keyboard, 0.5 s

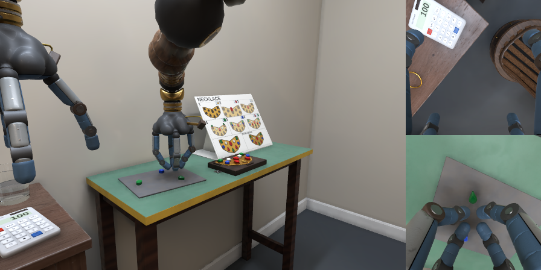R -97 267 838, 0 100 1, -97 0 -25, 22, tips 0 -21 179, 21 0 179, 0 21 179, -21 0 179. L -282 101 380, 0 100 0, 78 0 63, 195, tips 0 110 179, 110 0 179, 0 -110 179, -110 0 179. Camera 323, 0 20 98, 100 0 0

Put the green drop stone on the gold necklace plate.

R> d20 f29 s10 e1
